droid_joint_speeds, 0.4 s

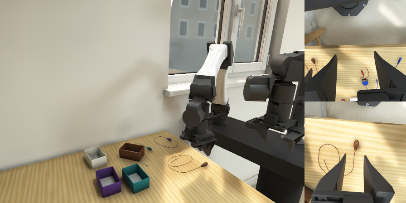R joints 21 24 100 56 90 30, 355 -163 869, 0 -1 -100, 15 99 -1, 36. L joints 46 21 83 77 89 43, 266 38 961, -2 0 -100, 5 100 0, 75. Camera 912 223 1251, -59 -76 -28, -79 61 1

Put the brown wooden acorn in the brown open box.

[0.01, 0.13, 0.19, -0.24, 0.00, 0.00, 0.52, 0.00, 0.00, 0.00, 0.00, 0.00, 0.00, 0.00]
